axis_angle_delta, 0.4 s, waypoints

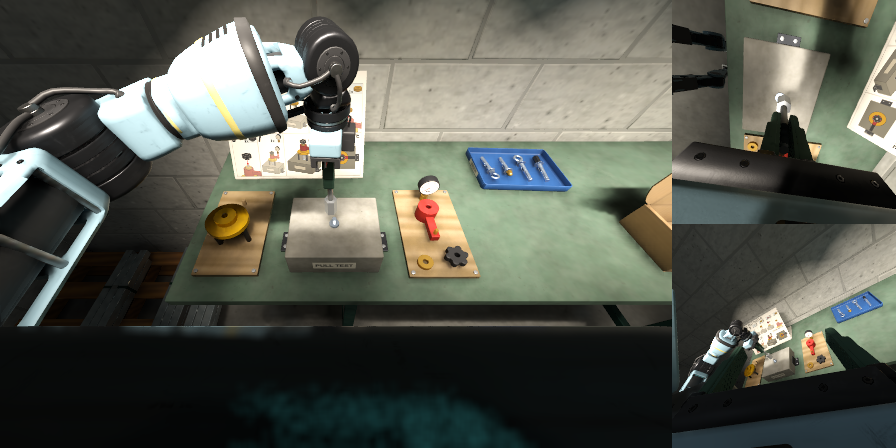R 107 -354 501, 96 18 -22, 10 -93 -35, 110. L 481 13 218, 0 0 -100, 100 -6 0, 11. Base. Head 0 53. Camera 128 0 541, 60 0 -80, 0 -100 0

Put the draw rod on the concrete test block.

right position: 0.0 0.0 0.0
left position: -0.5 -1.1 -1.1; rotation: 0.00 0.00 1.00 3.0; gripper: 0.0
